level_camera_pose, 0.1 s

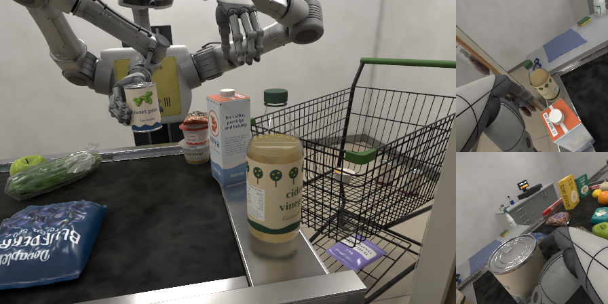R -220 173 731, 56 50 -66, -76 0 -65, 67, tips 11 7 134, 25 89 135, 6 90 136, -11 88 131. L 10 52 687, 0 100 1, -38 -1 93, 99, tips 9 7 134, 25 -109 136, 7 -109 135, -11 -109 131. Camera 1192, -2 38 93, 100 4 0
R445543433556550434424500435067t500500500i500500500m500500500r500500500 L502513422500600501462499593099t500500500i500500500m500500500r500500500

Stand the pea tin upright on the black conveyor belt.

R443556432555550433423500436052t501546490i498473495m499485498r500493499 L501516417500600500459500591099
